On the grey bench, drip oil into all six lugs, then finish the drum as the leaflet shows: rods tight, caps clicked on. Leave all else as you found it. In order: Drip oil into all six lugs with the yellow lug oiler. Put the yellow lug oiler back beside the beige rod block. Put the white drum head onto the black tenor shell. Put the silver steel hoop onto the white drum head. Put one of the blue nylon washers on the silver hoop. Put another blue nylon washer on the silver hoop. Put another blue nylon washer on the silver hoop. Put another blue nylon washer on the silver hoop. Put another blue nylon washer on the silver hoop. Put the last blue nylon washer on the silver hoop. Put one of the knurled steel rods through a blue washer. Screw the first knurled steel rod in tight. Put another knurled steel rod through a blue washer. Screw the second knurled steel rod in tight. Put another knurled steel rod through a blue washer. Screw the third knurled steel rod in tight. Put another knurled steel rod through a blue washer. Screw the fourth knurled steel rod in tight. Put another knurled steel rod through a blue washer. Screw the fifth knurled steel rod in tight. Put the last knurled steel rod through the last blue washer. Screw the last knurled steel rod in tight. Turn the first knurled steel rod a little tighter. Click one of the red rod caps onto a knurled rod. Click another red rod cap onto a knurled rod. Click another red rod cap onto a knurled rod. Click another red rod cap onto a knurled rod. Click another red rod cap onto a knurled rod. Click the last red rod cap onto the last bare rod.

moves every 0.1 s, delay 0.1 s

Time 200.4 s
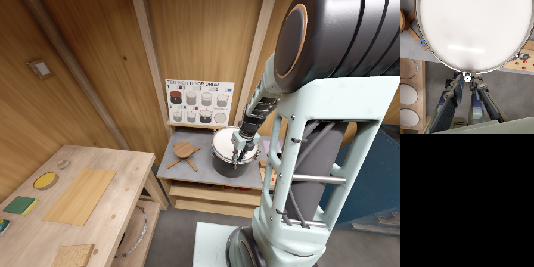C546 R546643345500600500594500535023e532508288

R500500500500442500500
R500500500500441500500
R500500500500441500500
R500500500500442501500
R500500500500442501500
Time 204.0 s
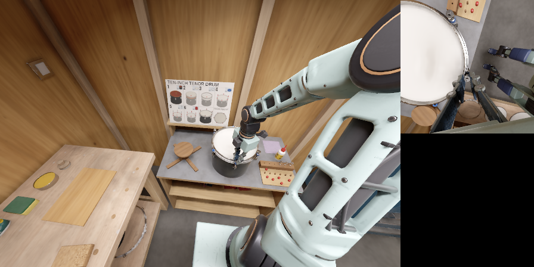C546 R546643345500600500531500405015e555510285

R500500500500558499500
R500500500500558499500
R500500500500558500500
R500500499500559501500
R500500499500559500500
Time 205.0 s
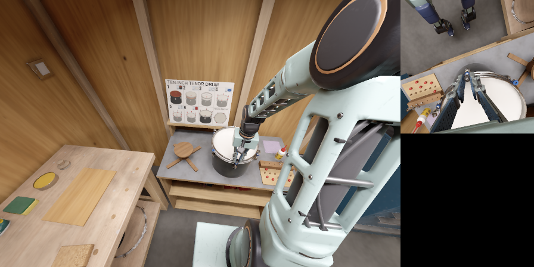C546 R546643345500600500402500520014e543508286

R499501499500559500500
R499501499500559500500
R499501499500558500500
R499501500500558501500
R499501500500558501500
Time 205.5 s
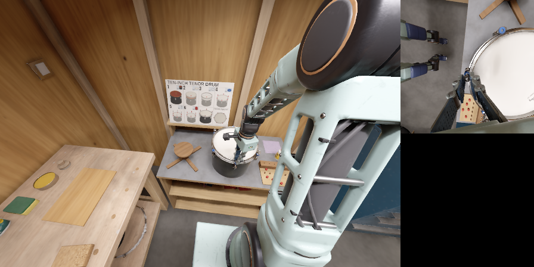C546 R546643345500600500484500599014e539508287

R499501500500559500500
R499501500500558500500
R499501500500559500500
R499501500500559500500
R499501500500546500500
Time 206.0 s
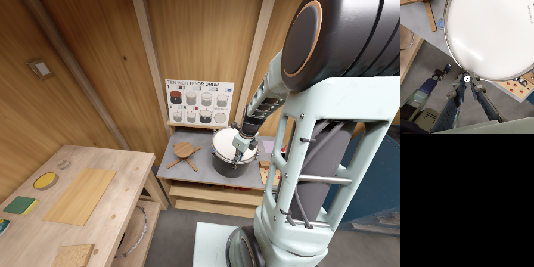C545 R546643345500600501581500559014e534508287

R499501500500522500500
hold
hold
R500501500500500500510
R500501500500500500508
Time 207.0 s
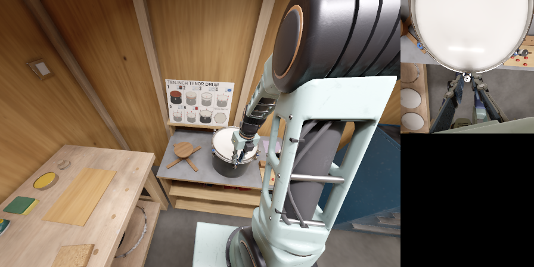C546 R546644345500600500597500523023e532508288

R500500501500443500500
R500500500500441500500
R500500500500441500500
R500500500500442500500
R500500500500441500500
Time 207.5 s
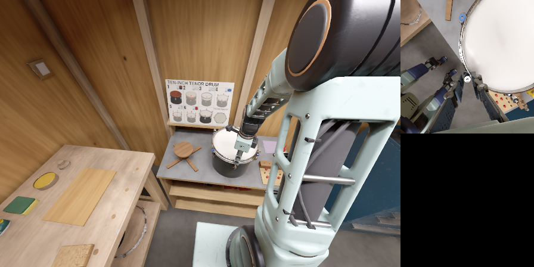C545 R546643345500600500534500594023e536508287

R500500500500441500500
R500500500500441500500
R500500500500442500500
R500500500499441500500
R500500500499442500500
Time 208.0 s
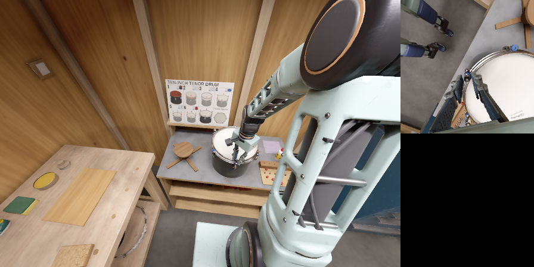C546 R546643345500600501440499580023e541508286

R500500500500442500500
R500500500500442500500
R500500500500441500500e513501498
R500500500500442500500
R501500500500441501500
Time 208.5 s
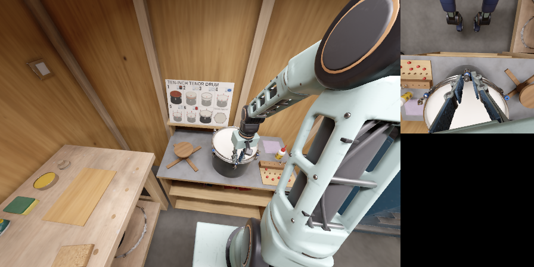C546 R546643345500600500404500472023e546508286

R500500500500442500500
R500500500500441500500
R499500500500441500500
R500500500500441500500
R500500500500441500500
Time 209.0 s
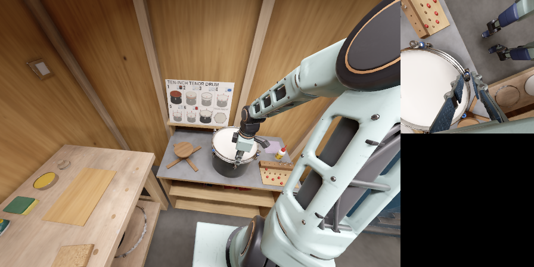C546 R546643345500600500481500402023e552509285

R500500500500441500500
R500500500500441500500
R500500500500441500500
R500500500500446500485
R500500500500466500500
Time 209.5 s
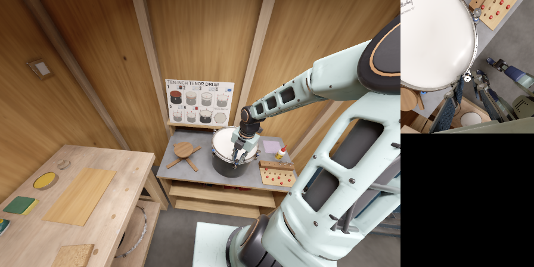C546 R546643345500600500572500431023e560511285

R500500500500487500500
hold
R500500500500504500500
R500500500500525500500
R500500500500547500500
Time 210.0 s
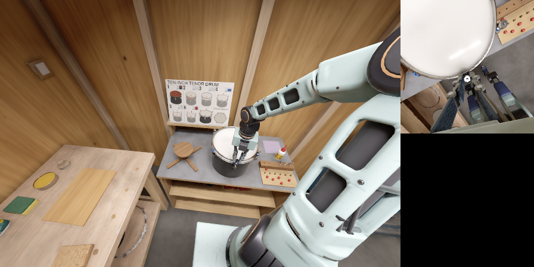C546 R546643345501600500594499466014e562511285

R500500500500557500500
R500500500500559500500
R500500500500559500500
R500500500500559500500
R500500500500558500500
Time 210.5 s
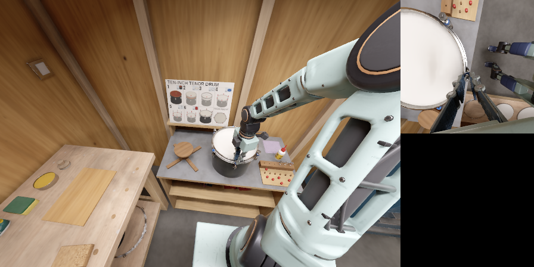C546 R546643345500600500520500402014e554510285

R500500500500559500500
R500500500500559500500
R500500500500559500500
R500500500499559500500
R500500500499559500500
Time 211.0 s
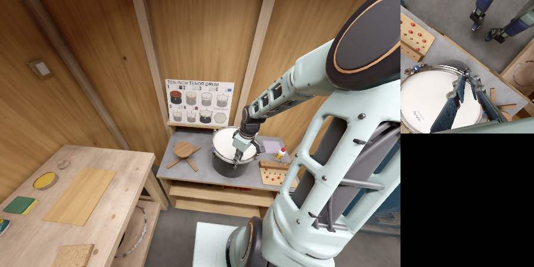C546 R546643345500600501422500437014e548508286

R500500500500558500500
R499500500500559499500
R499500499500560500500
R499500500500559500500e495500500
R500500500500560500500
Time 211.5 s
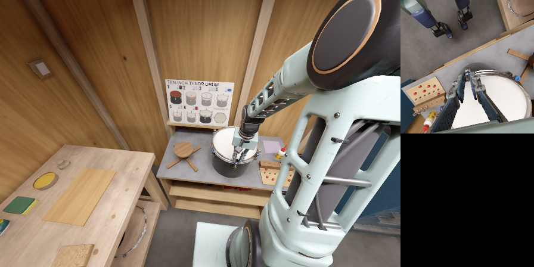C546 R546643345500600500408500540015e542508286

R500500500500559500500
R500500500500559500500
R500500500500559500500
R500501500500559500500
R500501500500559500500
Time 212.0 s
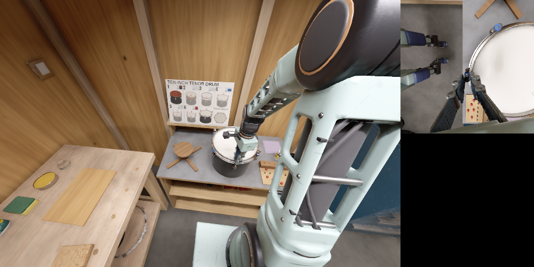C546 R546643345500600500484500599015e539508287

R501500500500559499500
R500500499500559499500
R500500499500560500500
R500500500500555500500
R500500500500535500500
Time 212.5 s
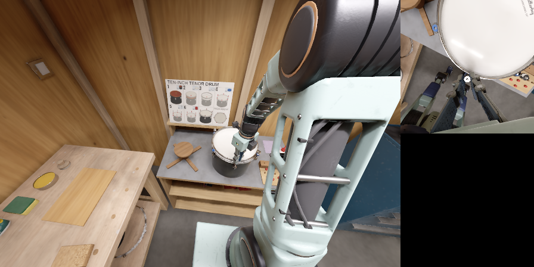C546 R546643345500600500581500559015e533508287

R500500500500514500500
hold
hold
R500500500500499500516
hold
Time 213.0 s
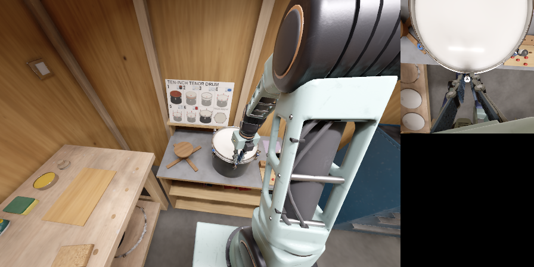C546 R546643345499600500598500520015e532509288

hold
hold
R500499500
R500491500
R501481500500497500494
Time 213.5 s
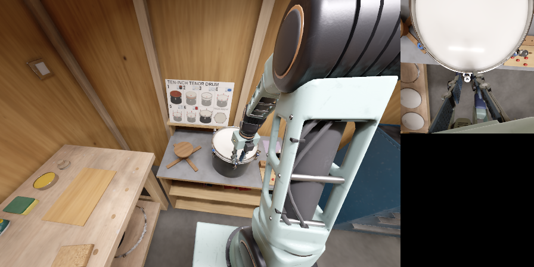C546 R546643345499600500598500521031e532508288

R507470502500482500500
R516466504500465500500
R528479507499453500500
R539494511499447500500
R544504513499446500500
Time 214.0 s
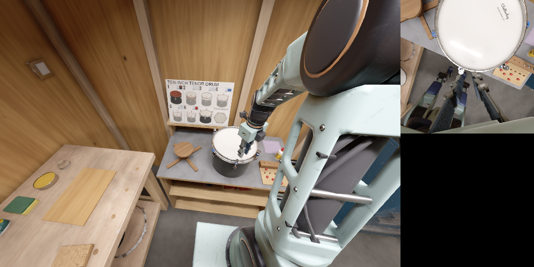C545 R553630347500600501578500563025e536506281

R546505512500444500500
R546504511501442500500
R546504512501442500500
R546506512500442499500
R545508512500442499500
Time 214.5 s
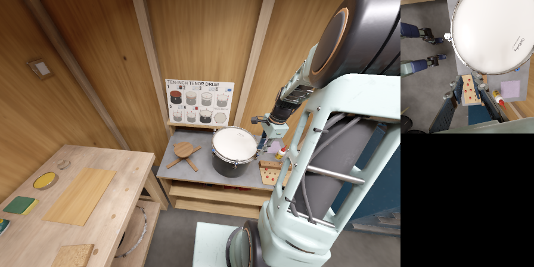C545 R577632353499600500486500599025e546510290

R541516511501443500500
R537526510501443500500
R534531509501443500500
R533532509501443500500
R534532509501443499500
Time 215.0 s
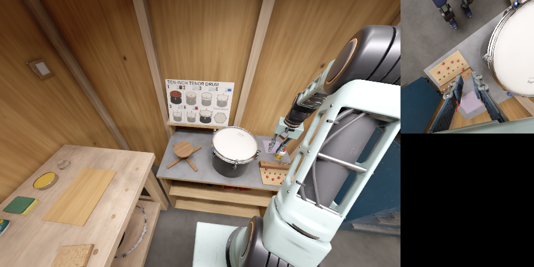C546 R599642359499600500406499534025e564520299

R534533509501443499500e541528507
R533533509501443500500
R533533509501443500500
R533532509501443499500
R532531509501444499500
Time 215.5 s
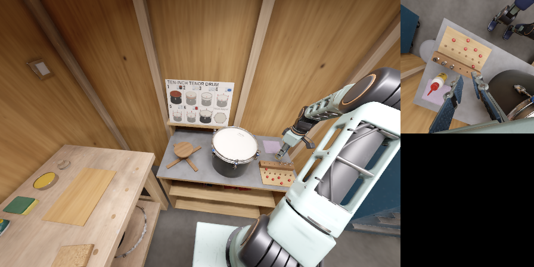C546 R617660364499600500425499434025e586536303

R526526507501454499500
R518520505501467500500
R508510503501482499500
hold
hold
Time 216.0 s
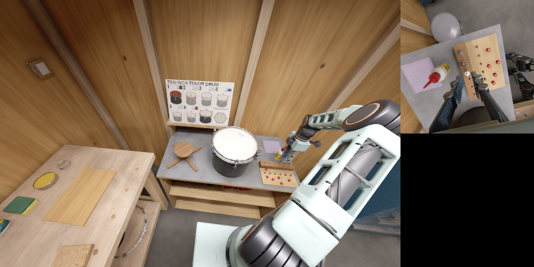C546 R629672367499600500486500401025e598551304

R500500500500500500500
hold
R500500500
R499500500
R499506500
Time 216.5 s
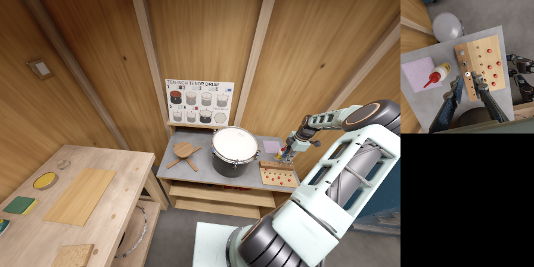C546 R629672367500600500488500401025e598551304

R500512500
R500516500
R500516500
R500514500
R500512500
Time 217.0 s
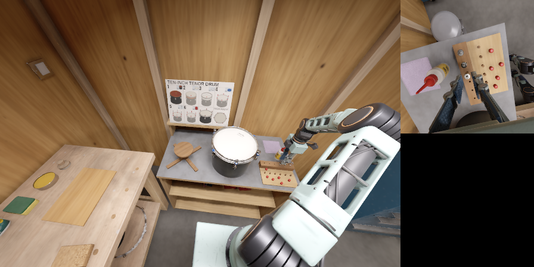C546 R629677367500600500488500401025e599554305

R500507500
hold
hold
R500500500500500500483
hold
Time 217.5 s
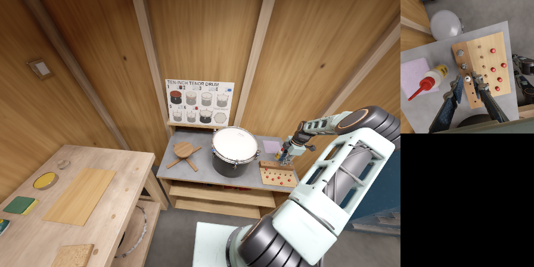C546 R629681368500600500488500401025e600556306

hold
hold
hold
hold
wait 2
R500490500
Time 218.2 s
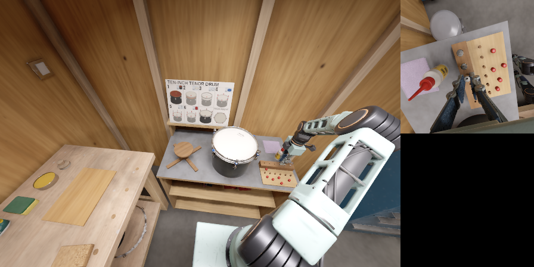C546 R629681368500600500488500401015e600556306

R500478500500499500500
R499459501500495500500
R495446503500490500500
R483442511500482500500
R471449518499477501500
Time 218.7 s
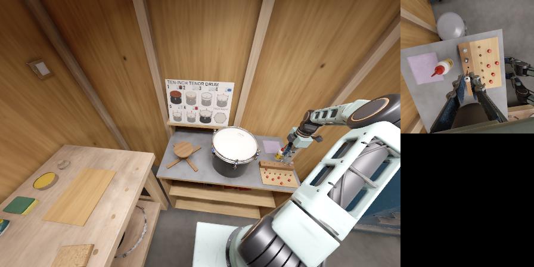C545 R628662369501600501499501400015e597547302

R461455526499475500500
R455460529499474500500
R453463530499474500500
R454464530500475501500
R453464530500475501500
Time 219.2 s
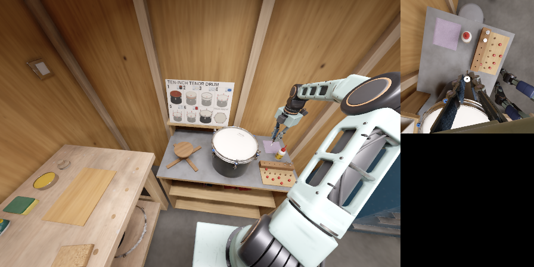C546 R608641381501600500541500409015e587537303

R452465531500474500500
R451471532500474500500
R449478533500475501500
R446488535500475501500
R445497536500475500500
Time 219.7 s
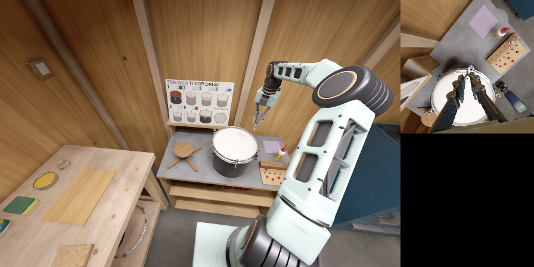C545 R578623400500600500581500442015e577537312

R445501535501475500500
R450502532501476500500
R467508521501483500500
R485514510501489500500
R498511503
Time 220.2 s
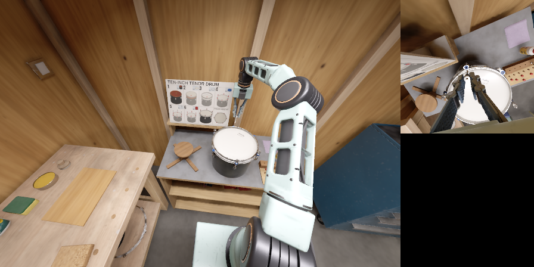C546 R555626415500600500598500478015e563549327

hold
R500500500500500500500
hold
hold
R501507499
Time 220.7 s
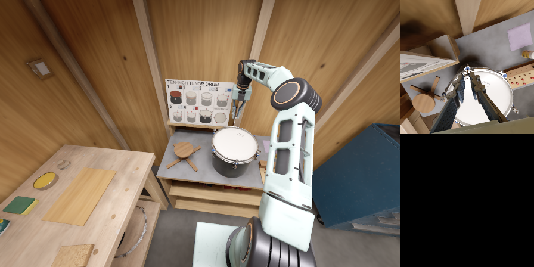C546 R554627415500600500598500481015e563550328

R501513499
R500514500
R500511500
R500509500
R500508500
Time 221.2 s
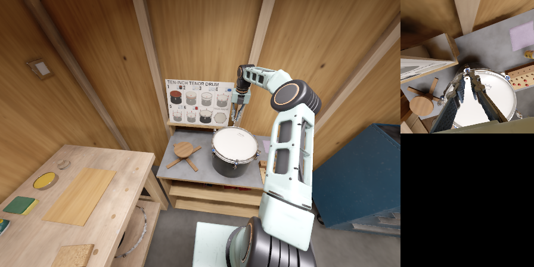C546 R555633415500600500598500481015e564551329

hold
hold
hold
R500500500
R500501500
R500506500
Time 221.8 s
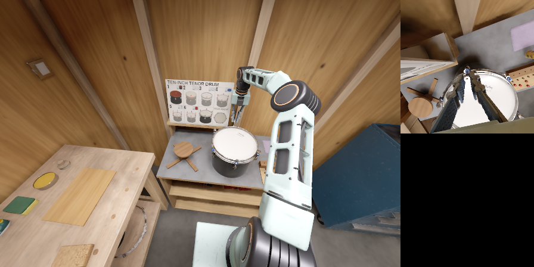C546 R554635415500600500598500481015e564552329

R500511500
R500514501
R500514500
R500512500
R501508500500504500500
